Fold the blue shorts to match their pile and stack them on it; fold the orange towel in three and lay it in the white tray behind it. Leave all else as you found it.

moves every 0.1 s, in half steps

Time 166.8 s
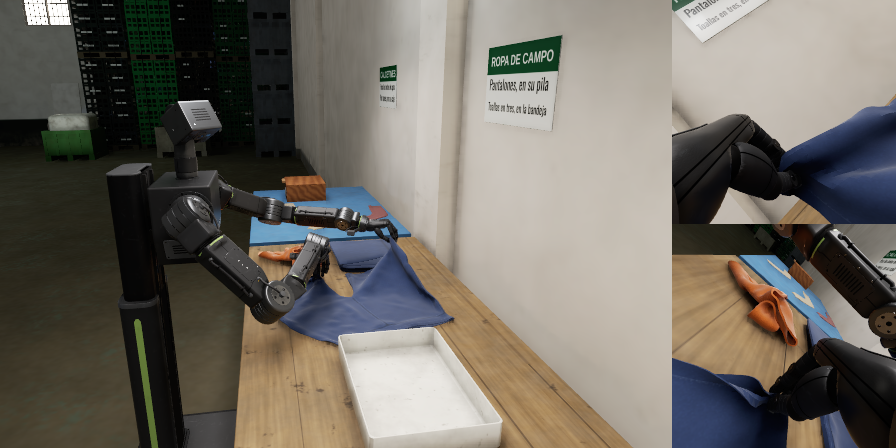C516 R482656635500598520501480598000t513531606i518543606m504543606r489538602l476540591e457635536 L553636669564576488425565514000t514470605i518458605m504458606r490461602l477460591e435614695

R499518512
hold
hold
hold
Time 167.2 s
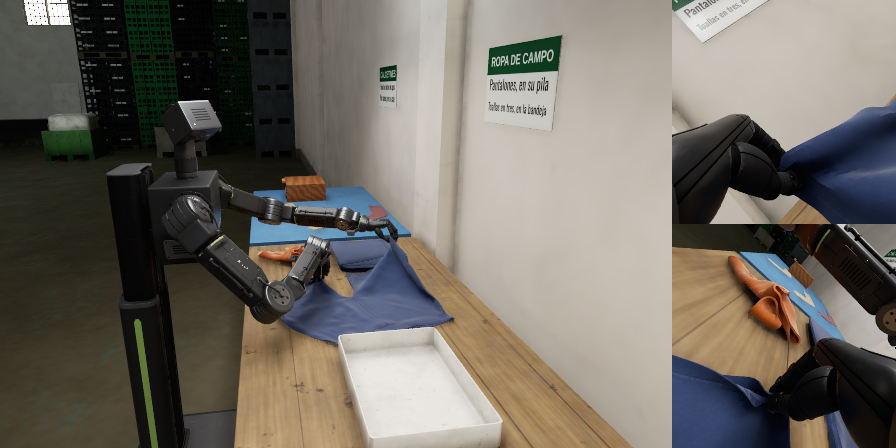C516 R482658636500598520501480598000t513531606i518543606m504543606r489538602l476540591e457635537 L553636669564576488425565514000t514470605i518458605m504458606r490461602l477460591e435614695

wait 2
Rt503528486i498486493m500495496r500504501l499504501
Rt501508496i500502499m500508500r499511501l498513502
Rt500489499i500516500m500514500r500521500l500519501
Rt499483499i498518500m500518500r500519500l501518500
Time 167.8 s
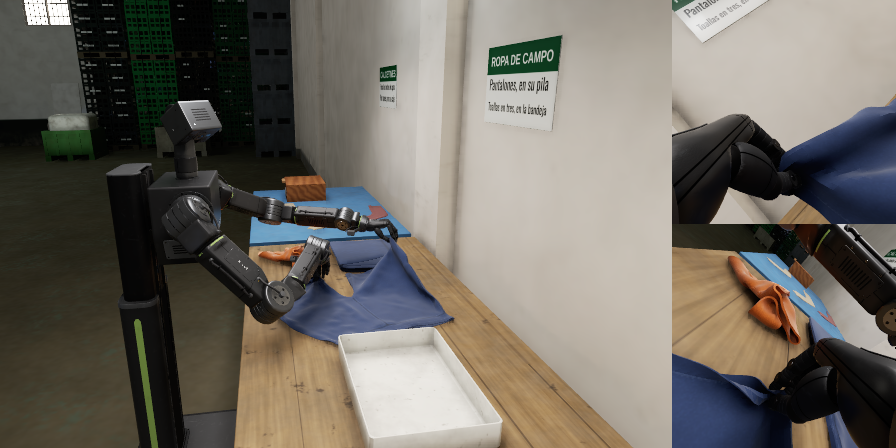C516 R482658636500598520501480598003t513532604i519547606m503550606r489548603l475551593e457635537 L553636669564576488425565514000t514470605i518458605m504458606r490461602l477460591e435614695

Rt500479500i498517499m500515499r501512499
Rt500489500m500508499r501508499l501507499
Rt500497500i499503499l501505499
hold
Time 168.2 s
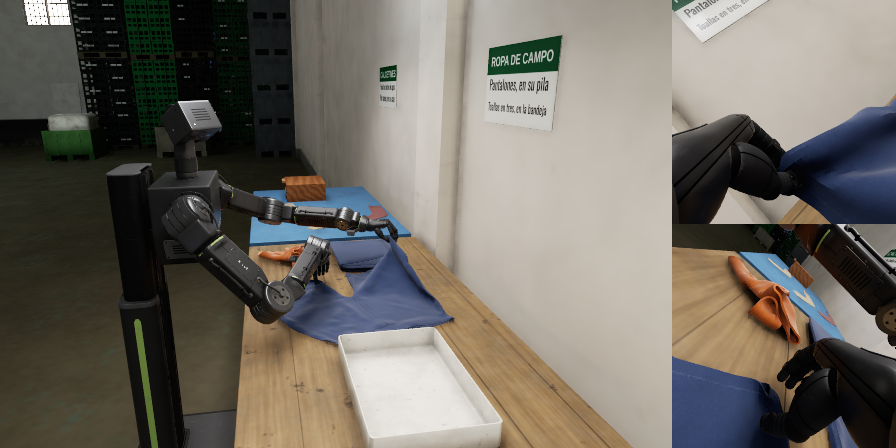C516 R482658636500598520501480598036t513514604i517564605m503563605r490562602l477564592e457635537 L553636669564576488425565514000t514470605i518458605m504458606r490461602l477460591e435614695

hold
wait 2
R500496500t500499500i500501500m500501500r500501500l500501500
R502480499502502499500t500493500i500507500m500507500r500507500l500507500
R502462499t500488500i500512500m500512500r500512500l500509500
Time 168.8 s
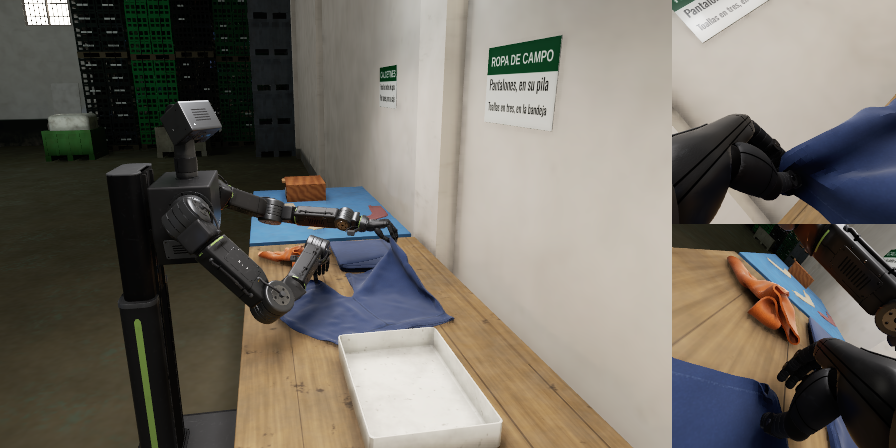C516 R482658636500598521501479598038t513514604i517565605m503565605r490565602l477567592e457635537 L553636669564576488425565514000t514470605i518458605m504458606r490461602l477460591e435614695

R504446500500504500500r500511500l500508500
R506442499500506500500
R509444500500508500500
R511448499500510500500l500502499
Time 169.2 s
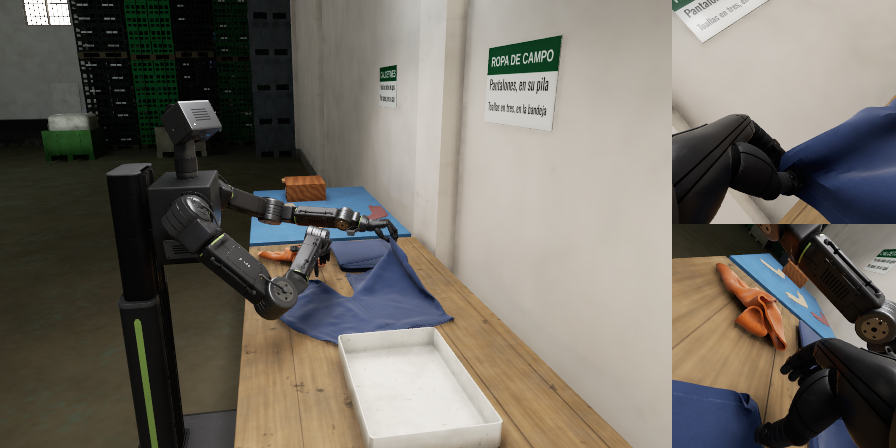C516 R483649637501598521504479598058t513504604i517575605m503575605r490576602l477576592e460632538 L553636669564576488425565514000t514470605i518458605m504458606r490461602l477460591e435614695

R516452492500514500500
R523456483500520500500
R530458471500524500500
R536460458500526500500
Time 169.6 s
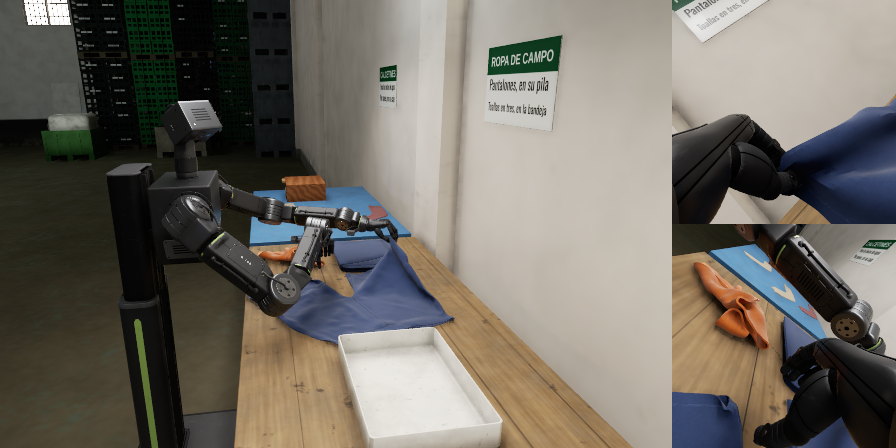C516 R487641634503598520514479597059t513503604i517575605m503575605r490576602l477575592e462630538 L553636669564576488425565514000t514470605i518458605m504458606r490461602l477460591e435614695

R543462445500528500500
R548464436500528500500e514472450
R554466426500528500500e514468441
R558468422500528500500
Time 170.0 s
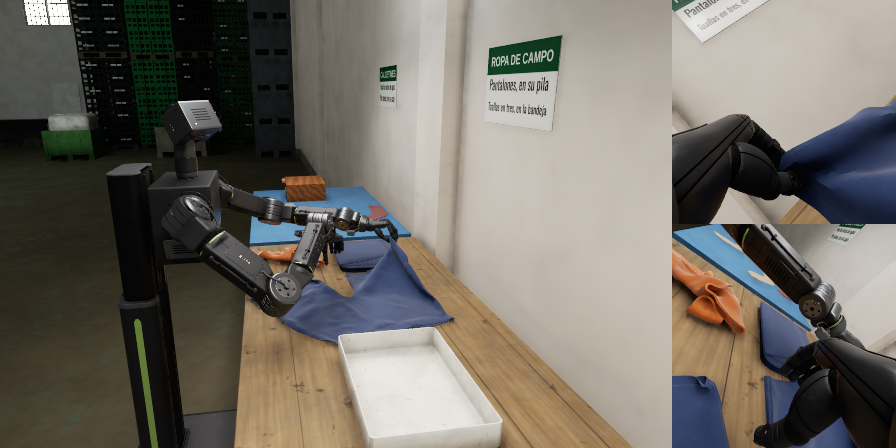C516 R495635624506598520530479593059t513503604i517575605m503575605r490576602l477575592e464626530 L553636669564576488425565514000t514470605i518458605m504458606r490461602l477460591e435614695

R559474419500530500500
R560480421499530498500
R560488425499530498500
R557492429499530498500
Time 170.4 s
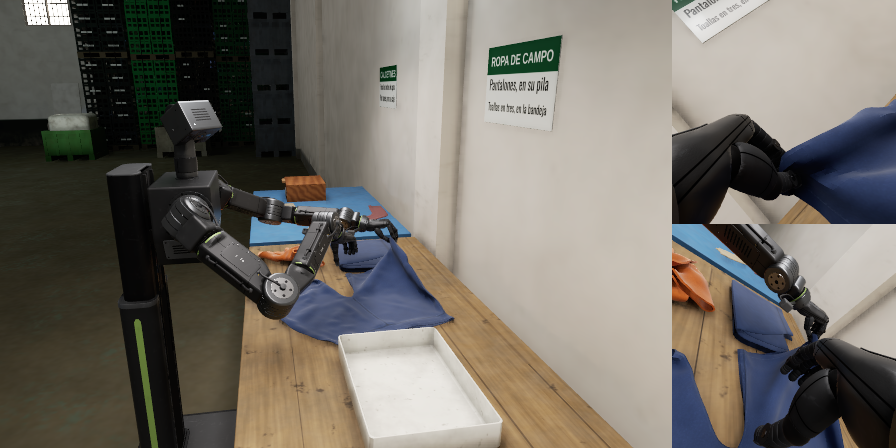C516 R506631611510598518546479586059t513503604i517575605m503575605r490576602l477575592e463623521 L553636669564576488425565514000t514470605i518458605m504458606r490461602l477460591e435614695

R557496433500530500500
R556498436498530501500
R556500436498530501500
R555500437498528501500
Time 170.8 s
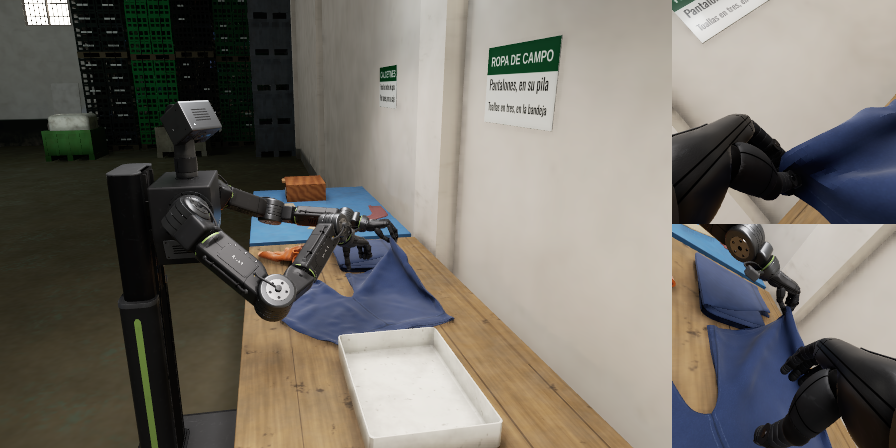C516 R517631600512598516561480577059t513503604i517575605m503575605r490576602l477575592e462622516 L553636669564576488425565514000t514470605i518458605m504458606r490461602l477460591e435614695

R555500437498528501500
R556500439498528501500
R556502439498528501500
R555502441500528500500
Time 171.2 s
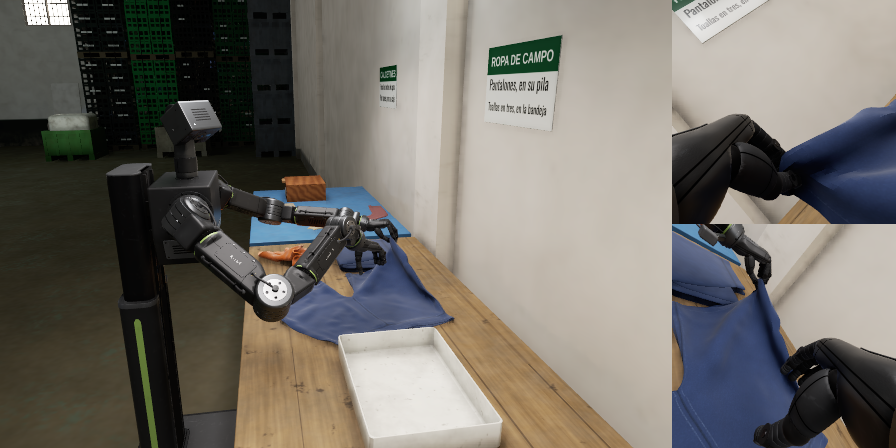C516 R526631589513598513573481566059t513503604i517575605m503575605r490576602l477575592e462621513 L553636669564576488425565514000t514470605i518458605m504458606r490461602l477460591e435614695

R553504442499528498500
R552504445499526498500
R552506445497526499500
R550506446498524501500
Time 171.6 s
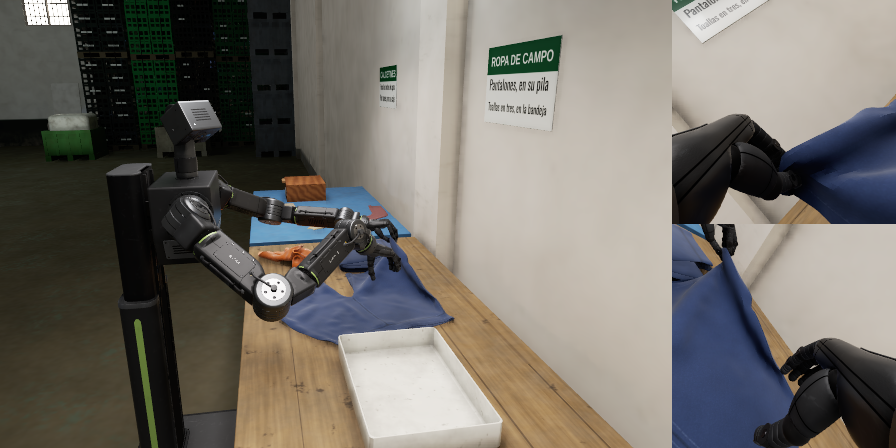C516 R536632579515598511582481554059t513503604i517575605m503575605r490576602l477575592e462620511 L553636669564576488425565514000t514470605i518458605m504458606r490461602l477460591e435614695

R548508450498524501500
R546508450498522501500
R544510454500522500500
R543510457499520498500
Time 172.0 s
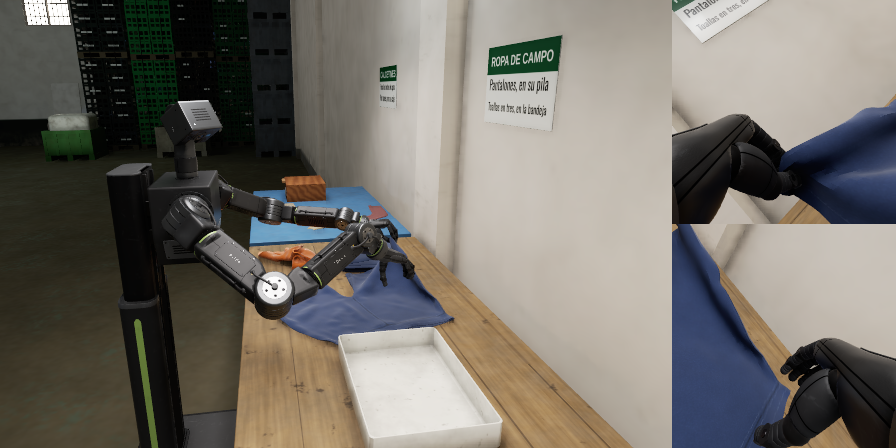C516 R545634571515598508589483542059t513503604i517575605m503575605r490576602l477575592e463618511 L553636669564576488425565514000t514470605i518458605m504458606r490461602l477460591e435614695

R538510461499518498500
R533508464497516499500
R521504475498512501500
hold
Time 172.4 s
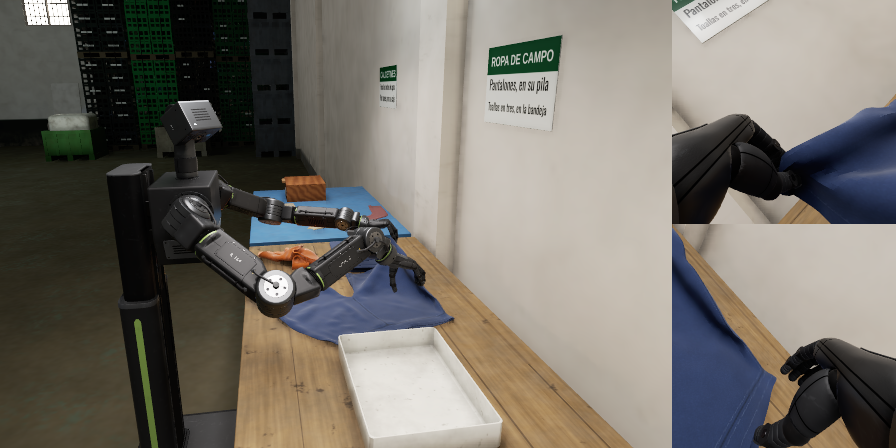C516 R551636565516599506593483534059t513503604i517575605m503575605r490576602l477575592e463618512 L553636669564576488425565514000t514470605i518458605m504458606r490461602l477460591e435614695

hold
hold
hold
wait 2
L495498498 B501500500
